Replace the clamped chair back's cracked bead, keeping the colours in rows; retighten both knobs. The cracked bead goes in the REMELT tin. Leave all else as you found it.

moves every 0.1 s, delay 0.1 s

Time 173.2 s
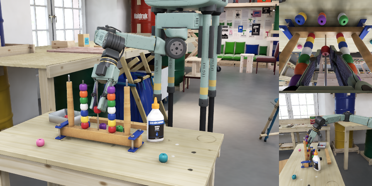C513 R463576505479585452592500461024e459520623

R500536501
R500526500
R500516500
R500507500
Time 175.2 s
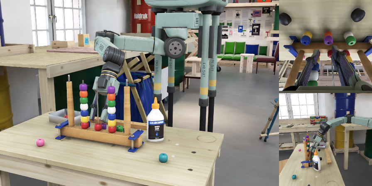C513 R459584519479585451592500461042e456523638

R468496520
R479499512
R489501506
hold
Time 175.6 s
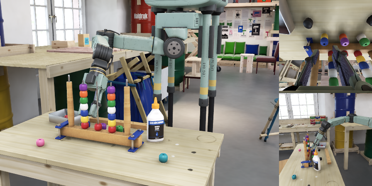C513 R449583525479585451592500461042e456522645

R500500500
hold
R500501500
R500510500
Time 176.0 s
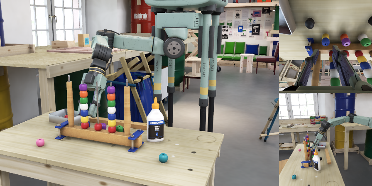C513 R449583525479585451592500461042e456522645

R501521500
R501528500e499516497
R501530501e499519498
R500525500
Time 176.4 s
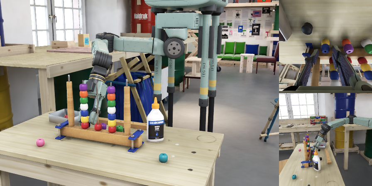C513 R450594525479585451592500461042e456528645

R500517500
R500509500
hold
hold
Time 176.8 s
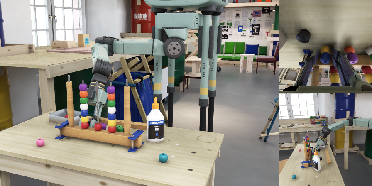C513 R450598525479585451592500461042e456531644

R500499500500500500460
hold
hold
hold
hold
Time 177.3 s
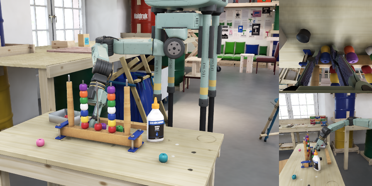C513 R450598525479585451592500461027e456531644

hold
hold
hold
hold
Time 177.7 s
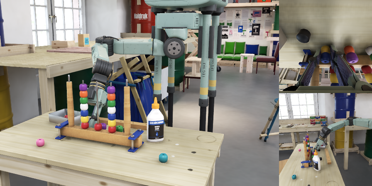C513 R450598525479585451592500461026e456531644

hold
R500490500
R500477500
R501461500
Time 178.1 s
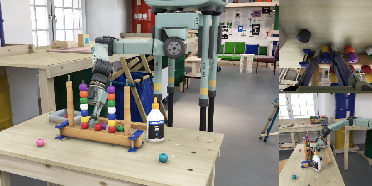C513 R450596525479585451592500461026e456528645

R503450500
R509447499
R516447498
R522447494e505474492
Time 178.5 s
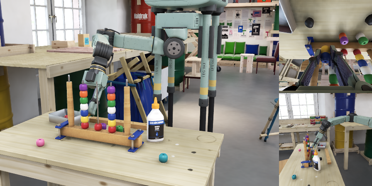C513 R452575525479585451592500461026e457516645

R523450490
R519453481
R515455472
R511458465
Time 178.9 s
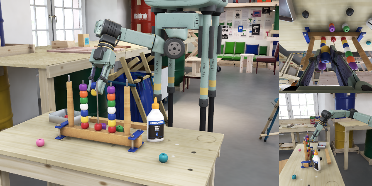C513 R461555519479585451592500461026e460506637

R508463464
R505475471
R503487481
R501496490
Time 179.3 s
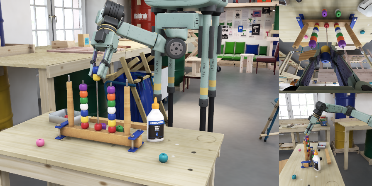C513 R464542506480585452592500461026e463502624

R500499497
hold
hold
R500503500
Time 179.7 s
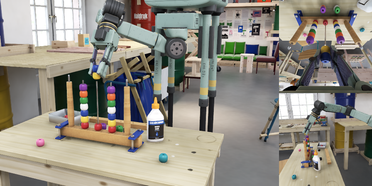C513 R464541505479585451592500461026e464502623

R499507500
R499509500
R500508501
hold
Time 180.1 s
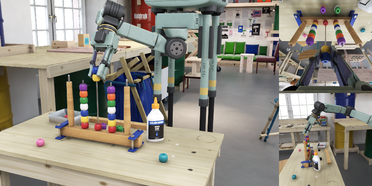C513 R463544505479585451592500461026e463503624

hold
hold
R500507500
R500514500
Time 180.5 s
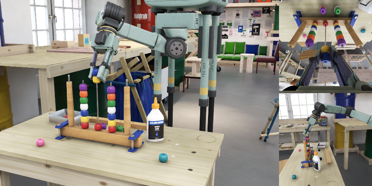C513 R464544505479585451592500461026e463503624

R500520500
R500523500
R500532500
R500540500
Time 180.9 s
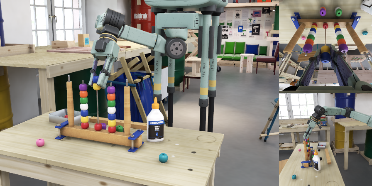C513 R463553505479585451592500461026e461508624

R500545500
R500544500
R500541501
R501537501
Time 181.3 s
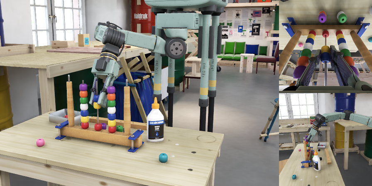C513 R463572505479585451592500461026e460516624

R500527500
R500517500
R500507500
hold
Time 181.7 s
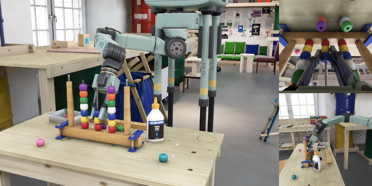C513 R464582505479585451592500461026e459520623

hold
hold
R500501501501500500512
hold
hold
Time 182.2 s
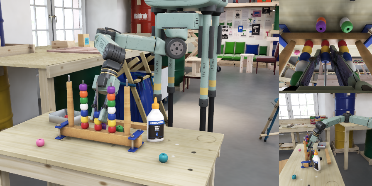C513 R464582505479585452592500461031e459520623

hold
hold
hold
R503497508
R508494516
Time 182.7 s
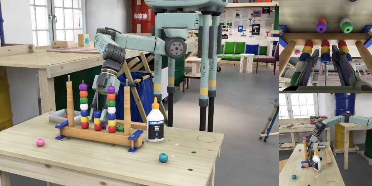C513 R464582505479585452592500461038e459519624

R520491520
R531490517500500500503e499492510
R538494507500500500503e502495495
R537501498500500500503
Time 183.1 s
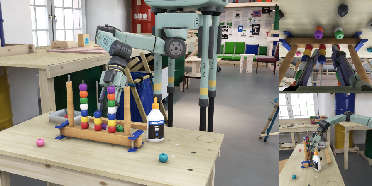C513 R473578513479585451592500461039e459516627

R525511496
R510517498
R501513500
hold
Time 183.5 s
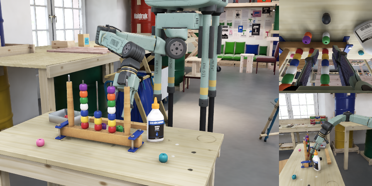C513 R482583511479585452592500461041e459518623

hold
hold
R500510500
R500521500
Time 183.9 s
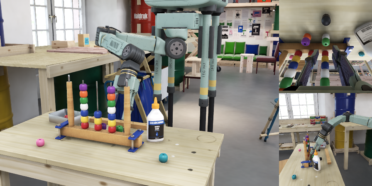C513 R482586512479585452592500461041e459519623

R501529500
R501530500
R501525500
R500517501
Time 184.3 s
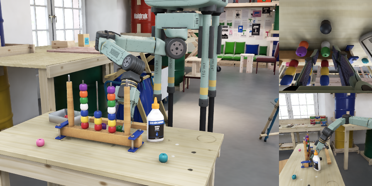C513 R482596511479585452592500461041e459525622

R500508501
hold
hold
R500500500500500500460
hold
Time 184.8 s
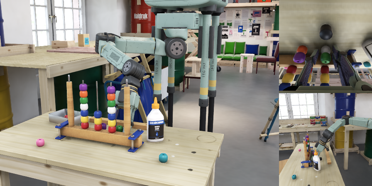C513 R482598512479585452592500461041e459526622

hold
hold
hold
hold
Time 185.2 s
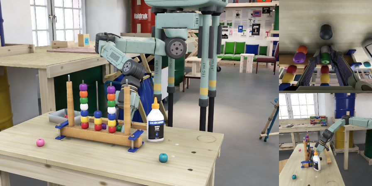C513 R482598512479585452592500461027e459526622

hold
hold
hold
hold
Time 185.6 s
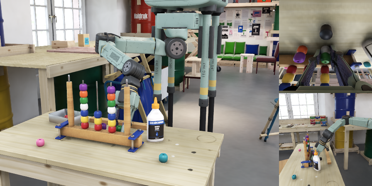C513 R482598512479585452592500461026e459526622

R500489500
R500477500
R500461500e501481504
R500451500
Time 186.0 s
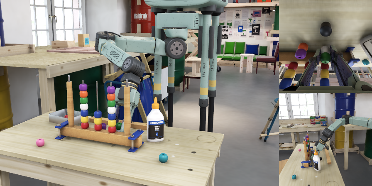C513 R482592512479585451592500461026e459521623

R498446501
R496445503
R492445507
R487449510
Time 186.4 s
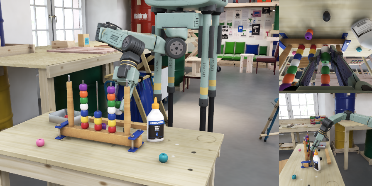C513 R481569513479585451592500461026e460509627

R480451504
R475455494
R472459482
R472466476
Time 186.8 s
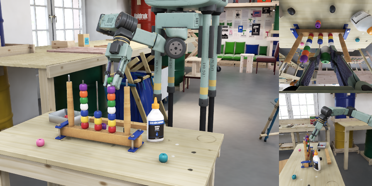C513 R472549513479585452592500461026e462502629

R478478478
R485489485
R493497493
hold
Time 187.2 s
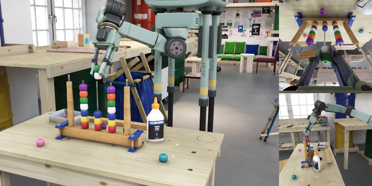C513 R464541505479585452592500461026e464501623

hold
hold
hold
R500503500
R500507500
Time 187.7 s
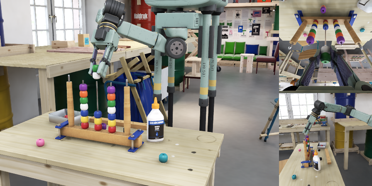C513 R464541505479585452592500461026e463502623

R500509500
R499508500
hold
R500502500
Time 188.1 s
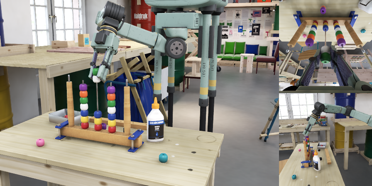C513 R464544505479585451592500461026e463503624

hold
hold
R500506500
R500513500
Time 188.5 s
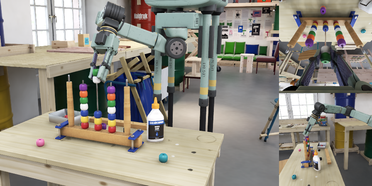C513 R464546505479585452592501461026e463503624

R500519500
R500521500
R500529501e495517500
R500536501e495519499
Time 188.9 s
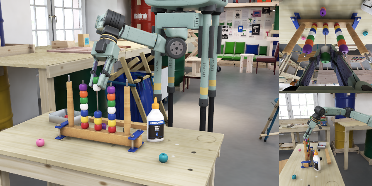C513 R464554505479585452592501461026e461508624

R500539500
R500535500
R500525500
R500515500
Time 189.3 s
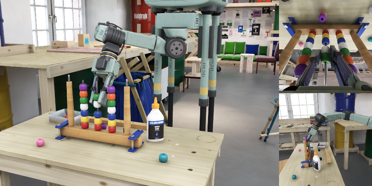C513 R464569505479585452592500461026e460514624

R500507500
hold
hold
hold
R500500500500500500512
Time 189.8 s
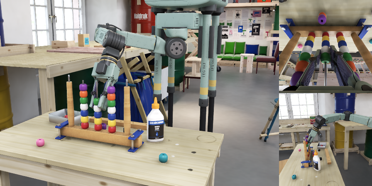C513 R464570505479585451592500461026e460515624

hold
R500500500
hold
hold
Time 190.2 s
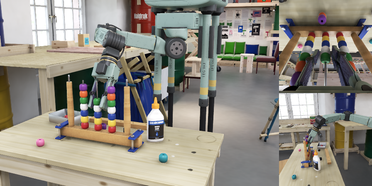C513 R464570505479585451592500461038e460515624

hold
R505497511
R509497523
R507511529
R502529527500500500503
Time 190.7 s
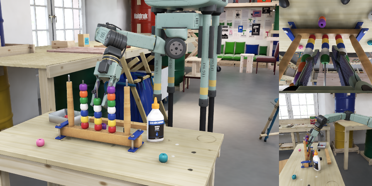C513 R466570511479585451592501461038e459514630

R499537519501500499500
R498531511
R499517505
hold
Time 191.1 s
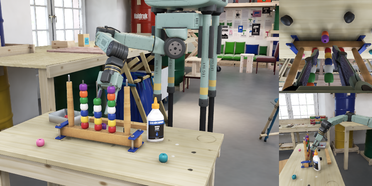C513 R466583518479585452592500461041e457519635

R500500500
hold
hold
hold
R500510500
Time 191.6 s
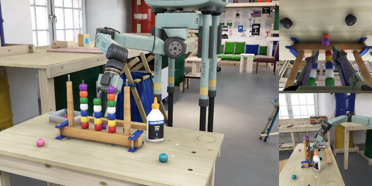C513 R466583518479585452592500461041e457519635

R500521500
R500530501
R500529501e498520500
R501525501e499517498
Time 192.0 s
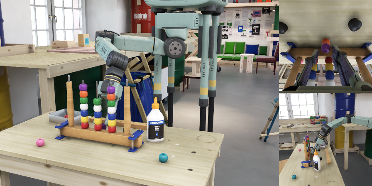C513 R466594519480585452592500461041e457525634

R500517500
R500509500
hold
hold
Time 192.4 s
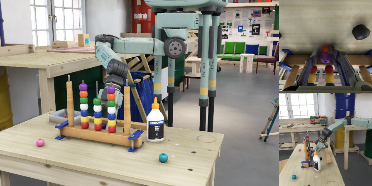C513 R466598518479585452592500461041e456528634

R500500501500500500460
hold
hold
hold
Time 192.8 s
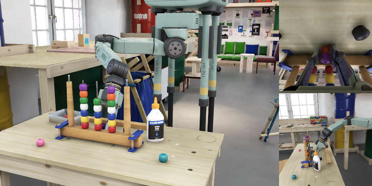C513 R466598519479585452592500461027e456528634

hold
hold
hold
hold
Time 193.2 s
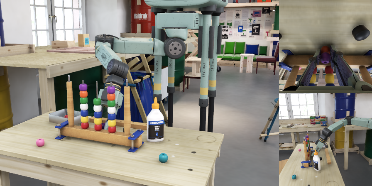C513 R466598519479585452592500461026e456528634

hold
hold
R500487499
R500473500
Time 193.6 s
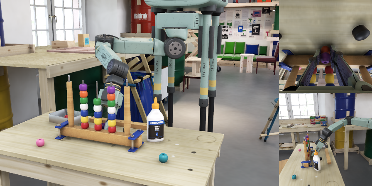C513 R466597519479585452592500461026e456527634

R501457501
R503448502
R504441503e504471506
R505439503
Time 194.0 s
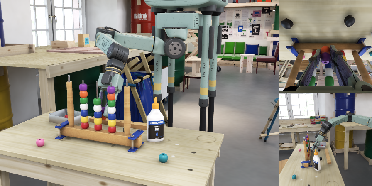C513 R467576519479585452592500461026e458516637

R503440497
R500440490
R496445481
R493448474
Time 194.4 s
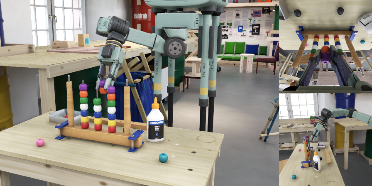C513 R467551516480585452592500461026e461505634

R492454470
R492463472
R494487482
R497511493
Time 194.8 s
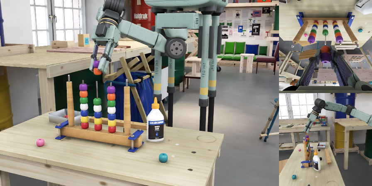C513 R464537505480586452592500461026e464500623

R499515499
R500507501
hold
hold
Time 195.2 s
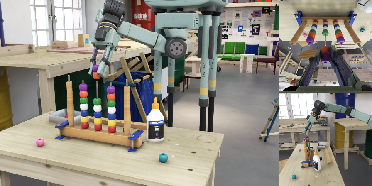C513 R464541505479585452592500461026e464501624

R499504500
R499507500
R500508500
R500508500
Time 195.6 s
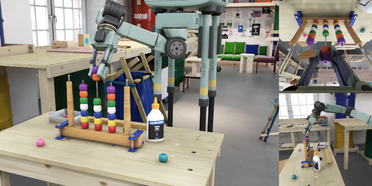C513 R464543505479585452592500461026e463502624

R500505500
hold
hold
R500506500
R500512500
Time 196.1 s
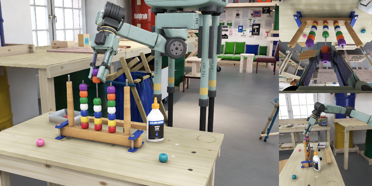C513 R464545505479585452592500461026e463503624

R500516500
R500517500
R500521500
R500523500
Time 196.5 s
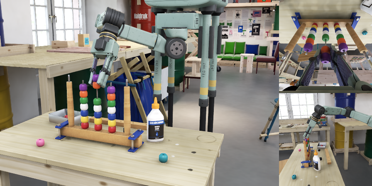C513 R464552505479585452592500461026e462506624

R500518500
R500512500
R500506500
hold
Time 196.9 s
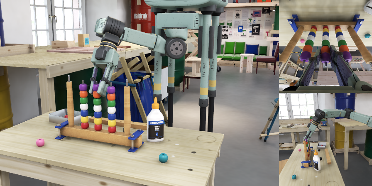C513 R463559505479585452592500461026e461509624

hold
R500500500500500500512
hold
hold
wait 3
